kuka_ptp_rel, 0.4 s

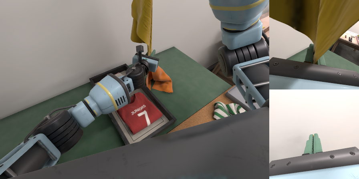R joints 91 27 -24 110 36 -82 27, 586 -185 1418, 94 31 -11, 31 -95 -1, 2. L joints 71 -12 -71 58 -29 -25 77, 619 -242 1024, 78 -62 -7, -63 -78 0, 7. Torso joints 483. Base. Head -15 52. Camera 131 -19 1398, 59 -16 -79, -26 -97 0

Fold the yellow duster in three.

R: PTP_REL {A1 1.66, A2 -0.64, A3 -0.21, A4 -1.02, A5 0.19, A6 -0.78, A7 -0.04}
R: GRIP(0.3)
L: GRIP(5.4)
